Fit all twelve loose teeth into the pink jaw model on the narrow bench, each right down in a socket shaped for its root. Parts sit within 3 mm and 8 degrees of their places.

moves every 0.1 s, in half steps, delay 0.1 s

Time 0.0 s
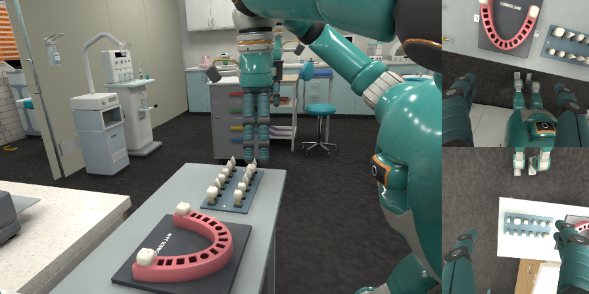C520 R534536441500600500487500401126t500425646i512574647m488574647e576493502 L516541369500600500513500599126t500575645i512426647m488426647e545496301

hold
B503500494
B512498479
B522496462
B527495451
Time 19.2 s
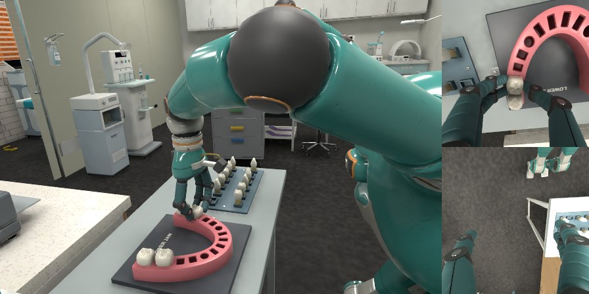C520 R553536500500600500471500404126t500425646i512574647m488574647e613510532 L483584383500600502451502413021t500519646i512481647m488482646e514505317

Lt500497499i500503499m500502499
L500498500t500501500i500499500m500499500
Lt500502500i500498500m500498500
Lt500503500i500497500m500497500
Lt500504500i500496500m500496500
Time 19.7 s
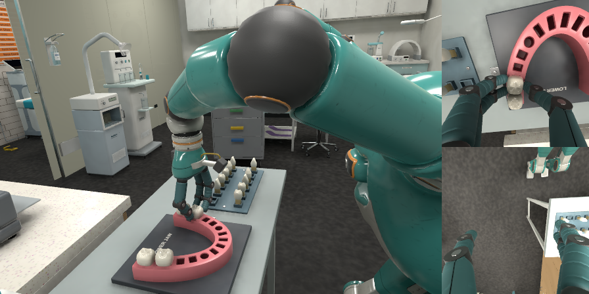C520 R553536500500600500471500404126t500425646i512574647m488574647e613510532 L483584383500600502451502413024t500521646i512479647m488481646e515505317

Lt500508500i500492500m500492500
Lt500509499i500492499m500491500
L500484500t500504499i500497499m500496500
L501456503
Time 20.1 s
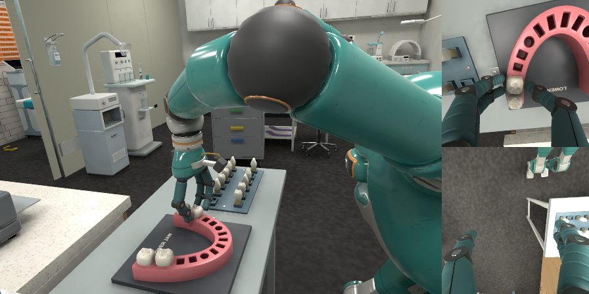C520 R553536500500600500471500404126t500425646i512574647m488574647e613510532 L483584383500600502451502413037t500528646i512473647m488474646e515505317

L505446516499508502500
L513460540497522501500
L518478558498532499500e491484548
L519492567500536500500e489486555
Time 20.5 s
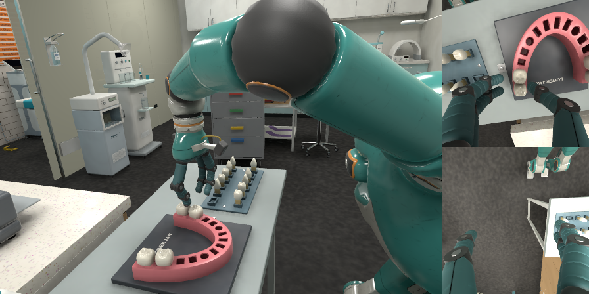C520 R554536500500600500471500404126t500425646i512574647m488574647e613510532 L484575387499600502444501417039t500529645i512472646m488473646e515502319

L520500569500536500500
L520502569500536500500
L520502569500536500500
L520500569500536500500
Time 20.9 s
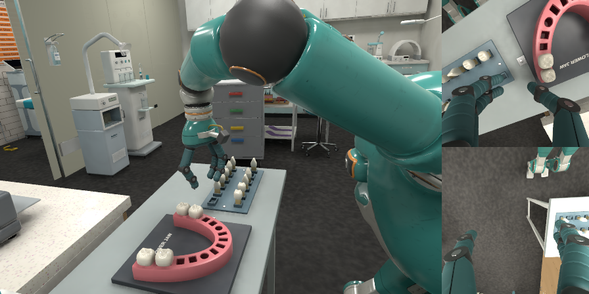C520 R553536500500600500471500404126t500425646i512574647m488574647e613510532 L489574404500600501422500438039t500529645i512473646m488473646e512501335

L523502568500536500500
L521502567500536500500
L521500567500536500500
L521500567500536500500
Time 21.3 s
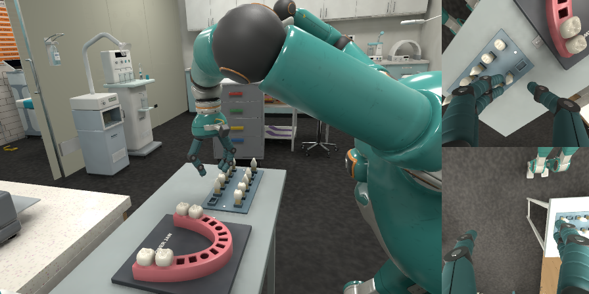C520 R553536500500600500471500404126t500425646i512574647m488574647e613510532 L493574417500600501409500458039t500529645i512473646m488473646e510502345

L520502569499536502500
L520504569499536502500
L520508563500532500500
L519518554502528501500e505512552
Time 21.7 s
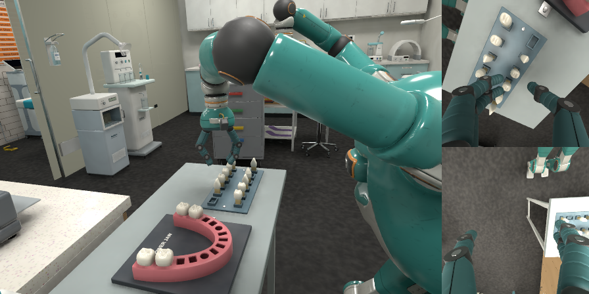C520 R553536500500600500471500404126t500425646i512574647m488574647e613510532 L497575432499600500401499484039t500529645i512473646m488473646e510504359

L511518537502518501500
L505508516500508500500
hold
L500500500
